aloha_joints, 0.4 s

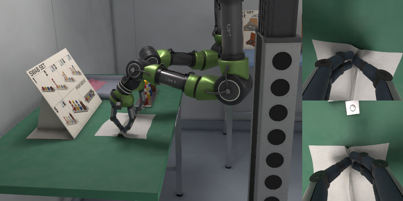R joints -27 -12 112 -20 -66 -148, 423 -87 31, -1 0 -100, -100 5 1, 0, tips 0 -11 145, 12 3 147, -12 4 147. L joints -21 -12 112 -14 -62 -159, 435 108 32, 0 0 -100, 100 -5 0, 0, tips 0 7 146, 12 -6 147, -12 -6 147. Torso joints 666. Base. Camera 144 1398 595, 13 -93 -33, -99 -13 -4
[-0.371, -0.203, 1.949, -0.236, -1.089, -2.781, 0.00, 0.000, 0.007, 0.146, 0.012, -0.006, 0.147, -0.012, -0.006, 0.147, -0.463, -0.203, 1.949, -0.347, -1.144, -2.583, 0.00, 0.000, -0.011, 0.145, 0.012, 0.003, 0.147, -0.012, 0.004, 0.147, 0.666, 0.000, 0.000, 0.000]

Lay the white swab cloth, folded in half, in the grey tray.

[-0.372, -0.184, 2.086, -0.222, -1.242, -2.818, 0.00, 0.000, -0.008, 0.139, 0.012, 0.006, 0.142, -0.012, 0.005, 0.142, -0.460, -0.184, 2.086, -0.327, -1.292, -2.640, 0.00, 0.000, 0.003, 0.139, 0.012, -0.008, 0.141, -0.012, -0.007, 0.141, 0.666, 0.000, 0.000, 0.000]
